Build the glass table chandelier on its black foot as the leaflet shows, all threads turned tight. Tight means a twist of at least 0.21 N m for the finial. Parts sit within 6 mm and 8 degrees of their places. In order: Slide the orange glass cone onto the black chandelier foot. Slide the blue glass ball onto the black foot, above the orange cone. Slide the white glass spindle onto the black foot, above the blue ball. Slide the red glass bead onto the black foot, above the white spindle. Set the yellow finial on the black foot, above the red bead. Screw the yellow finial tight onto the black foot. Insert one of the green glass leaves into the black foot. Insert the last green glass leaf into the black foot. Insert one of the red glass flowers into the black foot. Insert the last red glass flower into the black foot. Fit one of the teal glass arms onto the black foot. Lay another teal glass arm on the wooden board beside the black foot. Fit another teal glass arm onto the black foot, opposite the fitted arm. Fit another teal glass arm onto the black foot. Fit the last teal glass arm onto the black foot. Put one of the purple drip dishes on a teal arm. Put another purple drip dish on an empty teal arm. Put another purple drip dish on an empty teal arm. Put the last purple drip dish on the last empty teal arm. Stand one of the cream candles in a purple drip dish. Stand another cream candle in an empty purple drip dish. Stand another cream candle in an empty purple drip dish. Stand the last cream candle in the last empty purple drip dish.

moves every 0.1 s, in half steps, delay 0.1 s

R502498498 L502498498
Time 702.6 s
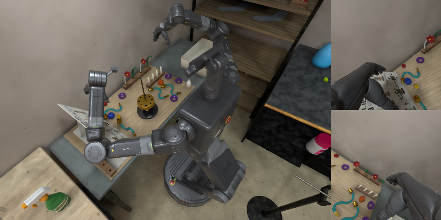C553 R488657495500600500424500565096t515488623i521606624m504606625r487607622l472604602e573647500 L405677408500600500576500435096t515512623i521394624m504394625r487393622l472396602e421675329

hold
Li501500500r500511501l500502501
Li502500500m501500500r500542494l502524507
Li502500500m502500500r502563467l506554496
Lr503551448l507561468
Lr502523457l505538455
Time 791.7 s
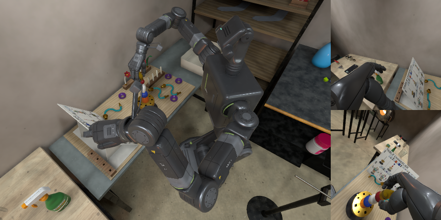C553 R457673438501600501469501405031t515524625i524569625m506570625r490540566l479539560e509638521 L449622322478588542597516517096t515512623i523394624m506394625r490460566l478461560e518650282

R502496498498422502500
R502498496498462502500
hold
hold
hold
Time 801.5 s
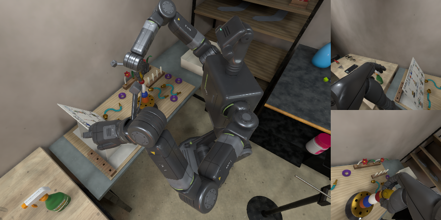C553 R457673437500600501524499597019t515530624i524564625m506564625r490543556l478542551e494603472 L449623322478588542597516517096t515512623i523394624m506394625r490460566l478461560e518650282

Rt501513496i499495498m500493497
Ri499496499
hold
R504498502500496500500t500506499i500498500m500497499
R504498502500492500500t500499500i500499500m500501500
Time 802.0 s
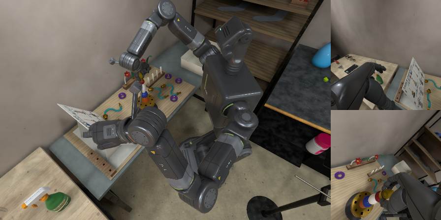C553 R457673437500600501524499597021t515529624i524564625m506564625r490543556l478542551e494603472 L449622322478588542597516517096t515512623i523394624m506394625r490460566l478461560e518650282

R504498502498470500500i500501500
R504498502498444500500t500499500i500502500m500502500
R502498502498418500500t499498500i500502500m500502500e522490537
R502498504500400500500t499497500i500503500m500503500
R502498504500394502500
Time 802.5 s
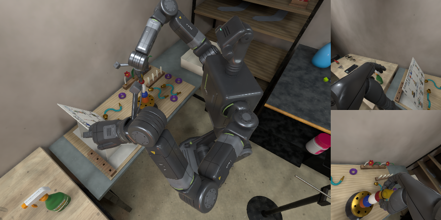C553 R457673437500600500461500592028t515525624i524567625m506568625r490543556l478542551e498601480 L449623322478588542597516517096t515512623i523394624m506394625r490460566l478461560e518650282

R502498502500392502500i500501500m500502500r500499502l500499502e532512582
R502500502500392500500i500501500r500497504l501498503
R502500502500392500500m500501500r500498506l501498505
R502500502500392500500r500499504l500499503e541554604
R504498502500392500500
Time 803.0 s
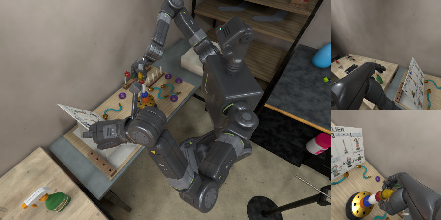C553 R457674437500600500404500529030t515524624i524569625m506569625r490541562l479540556e507609504 L449623322478588542597516517096t515512623i523394624m506394625r490460566l478461560e518650282

R504498502500394500500i500501500r500500502l500500502
R502498502498398500500e536570574
R502498502498404500500r500500502
R500498502500406500500r500500502l500500502
R500500500500410500500r500500502e497562524
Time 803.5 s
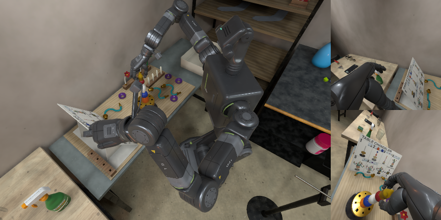C553 R457674437500600500418500443031t515524624i524570625m506570625r490541564l478539558e514626521 L449622322478588542597516517096t515512623i523394624m506394625r490460566l478461560e518650282

R500498500500408500500r500500502e479568513
R502498500500406500500l501500501e466568500
R502498502500400500500
R502500500500398500500
R502498498498426500500
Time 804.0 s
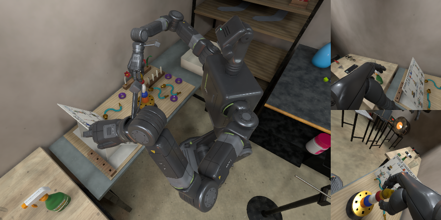C553 R457673438500600500496500400031t515524624i524570625m506570625r490541566l479539560e506639520 L449622322478588542597516517096t515512623i523394624m506394625r490460566l478461560e518650282

R504498498498464500500
R504498500
hold
hold
Rt500504500i500496500m500495500
